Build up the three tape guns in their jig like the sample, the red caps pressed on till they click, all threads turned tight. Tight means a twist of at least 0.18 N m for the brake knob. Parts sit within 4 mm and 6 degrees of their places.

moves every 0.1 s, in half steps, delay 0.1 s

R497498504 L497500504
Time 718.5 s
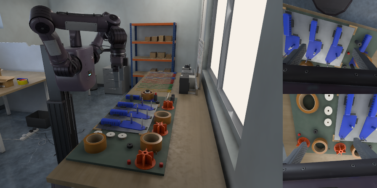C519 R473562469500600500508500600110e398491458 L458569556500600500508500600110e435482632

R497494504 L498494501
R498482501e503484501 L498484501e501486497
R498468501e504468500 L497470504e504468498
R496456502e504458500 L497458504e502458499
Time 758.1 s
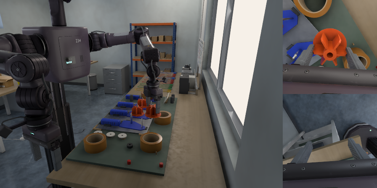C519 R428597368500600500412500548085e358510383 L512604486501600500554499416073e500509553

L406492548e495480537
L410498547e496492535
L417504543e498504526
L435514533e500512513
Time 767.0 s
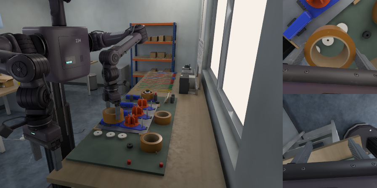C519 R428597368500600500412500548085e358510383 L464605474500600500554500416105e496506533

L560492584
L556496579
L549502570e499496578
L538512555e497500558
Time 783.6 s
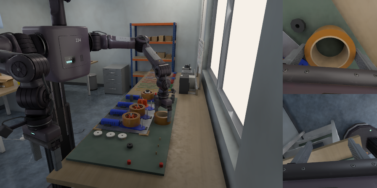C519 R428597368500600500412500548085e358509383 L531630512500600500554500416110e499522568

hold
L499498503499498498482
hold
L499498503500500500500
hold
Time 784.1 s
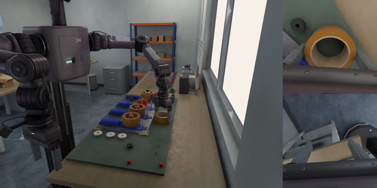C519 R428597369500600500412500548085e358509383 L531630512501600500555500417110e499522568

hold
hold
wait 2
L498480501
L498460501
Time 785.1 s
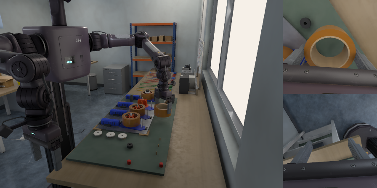C519 R428597369500600500412500548085e358509383 L531615513501600500555500416105e498516572

L466442559e478480563
L456468579e468492579
L452486588e460502586
L450494589e454506581
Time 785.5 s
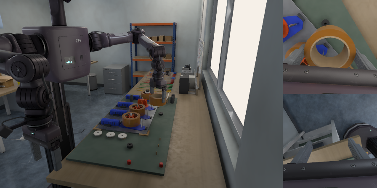C519 R428597369500600500412500548085e358509383 L523604527501600500555500416105e493511587

L450496589
L450496589
L450498589
L450502587
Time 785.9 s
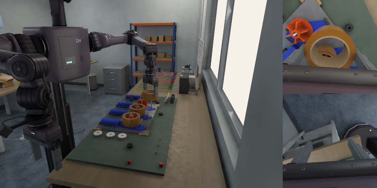C519 R428597369500600500412500548085e358509383 L513603544501600500555500416105e480514606

L454510579
L459516571
L466514559
L474508544
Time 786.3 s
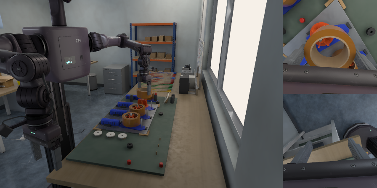C519 R428597369500600500412500548085e358509383 L503606563500600500555500416105e463520620

L483508526
L493510511
L497508503
hold
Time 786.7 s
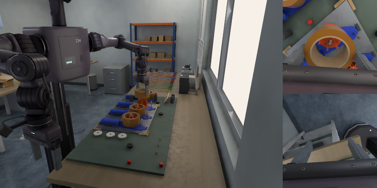C519 R428597369500600500412500548085e358509383 L500608568500600500555500416105e456522624

hold
hold
L498504501
L498510501
L499518503
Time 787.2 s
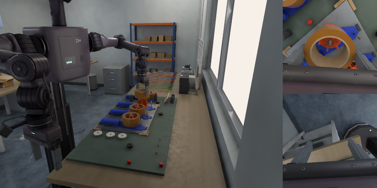C519 R428597369500600500412500548085e358509383 L500609568500600500555500416105e456522624

L500522500
L498522501
L498524501
L498528501
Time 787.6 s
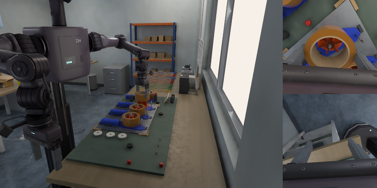C519 R428597369500600500412500548085e358509383 L500614568500600500555500416105e457522623

L498532501
L498534501
L498532501
L498524501
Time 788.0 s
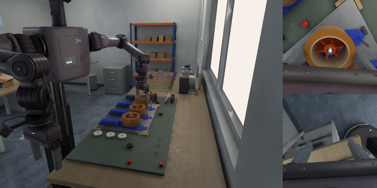C519 R428597369500600500412500548085e358509383 L500621568500600500555500416105e460521622

L498514501
hold
L496500501
hold
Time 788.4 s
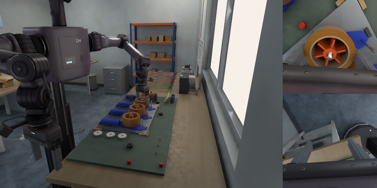C519 R428597369500600500412500548085e358509383 L500626568500600500555500416105e462521621

L498498501
L498498501500500500510
hold
L498498501
hold
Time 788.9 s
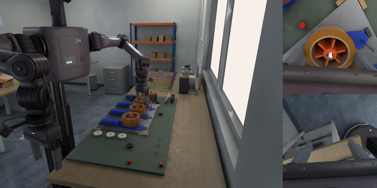C519 R428597369500600500412500548085e358509383 L500626568500600500555500416107e461521621

hold
hold
L498480501
L499456503
L503434503
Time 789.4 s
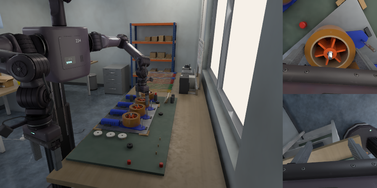C519 R428597369500600500412500548085e358509383 L500624568500600500555500416110e461521621

L513424507500502500460
L545440517500504500460
L578468528500508500460
L594488533501512502500
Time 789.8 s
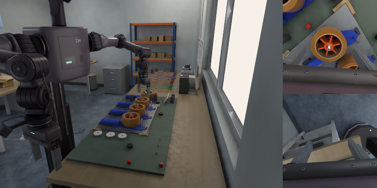C519 R427597369500600500412500548085e358509383 L505610570501600500554500416110e458521623

L597500537500516500460
L598502538499516498460
L594502538499516498465
L593506536501516497500
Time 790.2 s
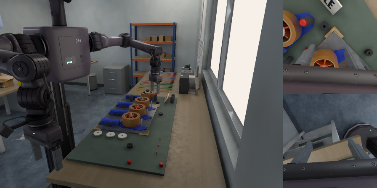C519 R428597369500600500412500548085e358509383 L526609578500600499544500410070e468519617

L593510536502516499500
L590516533502516499500e566492435
L580524529501516497500
L562528525501518497500
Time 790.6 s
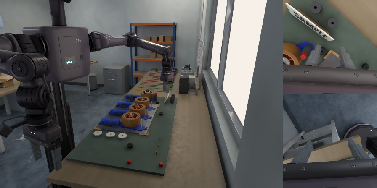C519 R428597369500600500412500548085e358509383 L547612585499600500533500405042e481517605

L537532518499516498500
L519526509499512498500
L504518505501508497500
L498508501
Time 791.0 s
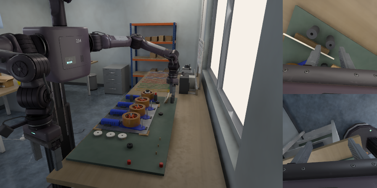C519 R428597369500600500412500548085e358509383 L557618589500600499522499403042e489520595

L496502501500502500500
hold
hold
hold
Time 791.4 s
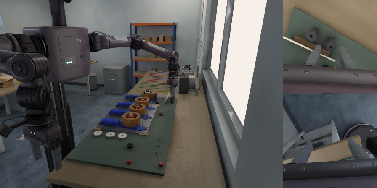C519 R428597369500600500412500548085e358509383 L558620589500600500519500402042e489521595

hold
hold
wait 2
L497506497
L496518495
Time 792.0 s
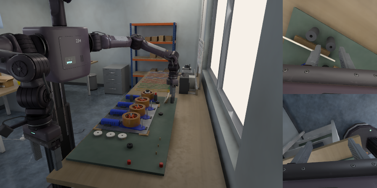C519 R428597369500600500412500548085e358509383 L558620589500600500519500402042e489520595

L497526497
L497530499
L498526501
L498518501
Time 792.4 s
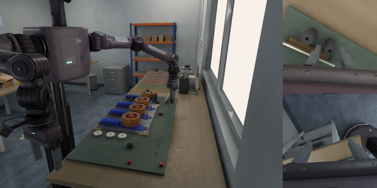C519 R428597369500600500412500548085e358509383 L557626589500600500519500402042e490523593

hold
L496500499
L496498501499500498460
L498498501500500500460
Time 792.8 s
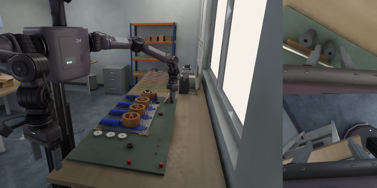C519 R428597369500600500412500548085e358509383 L557628589500600500519500402042e490524592

L498498501500500500460
L497498499500500500460
hold
hold
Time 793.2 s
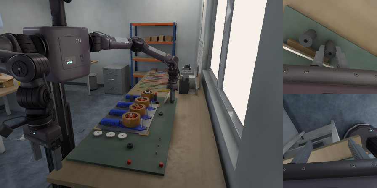C519 R428597369500600500412500548085e358509383 L558628589500600500519500402024e490525592

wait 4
L496478501
L496456501
L496430501
L492416494
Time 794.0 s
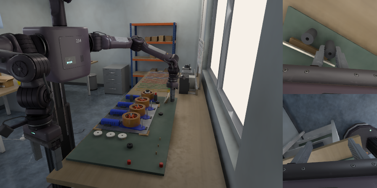C519 R428597369500600500412500548085e358509383 L558624589500600500519500402024e489522594

L477426467
L461446435500502500500
L451468417500504500500e486484517
L449484409500506500500e495488506
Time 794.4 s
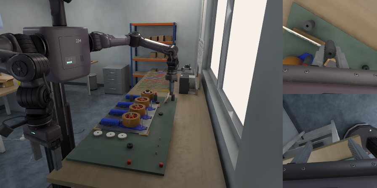C519 R428597369500600500412500548085e358509383 L553609582501600500519500402024e485516601

L447490410501506502500
L447492410501506502500
L447492410498506501500
L447490410498506501500
